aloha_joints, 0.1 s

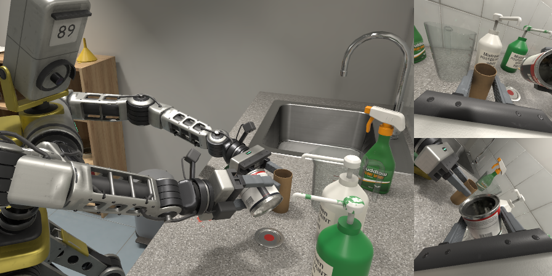R joints 34 128 -54 136 144 22 82, 415 -416 117, 97 1 -22, 21 -44 87, 71. L joints 87 -22 -99 43 -13 5 -74, 529 -349 76, 34 -93 -15, -94 -34 0, 43. Torso joints 316. Camera 52 -932 531, 39 82 -42, 90 -43 0
[1.525, -0.376, -1.729, 0.757, -0.229, 0.091, -1.285, 0.39, 0.586, 2.231, -0.939, 2.378, 2.516, 0.389, 1.426, 0.65, 0.316]

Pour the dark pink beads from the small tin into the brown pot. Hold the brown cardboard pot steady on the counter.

[1.526, -0.376, -1.730, 0.758, -0.229, 0.091, -1.284, 0.37, 0.824, 2.197, -1.137, 2.354, 2.437, 0.244, 1.593, 0.62, 0.316]
